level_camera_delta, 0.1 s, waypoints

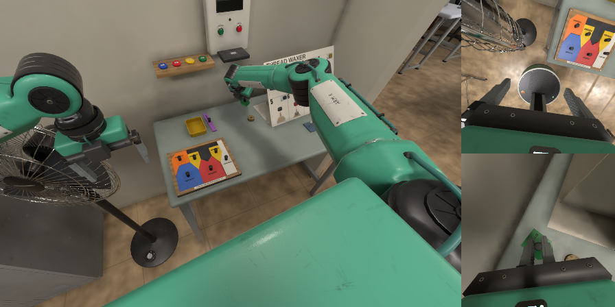R 80 579 825, 30 84 45, 83 1 -56, 14. L -260 357 240, 0 100 0, 90 0 44, 110. Camera 654, 0 79 62, 100 0 0

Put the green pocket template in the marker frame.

R468482444501501500486 L500500500500500500500
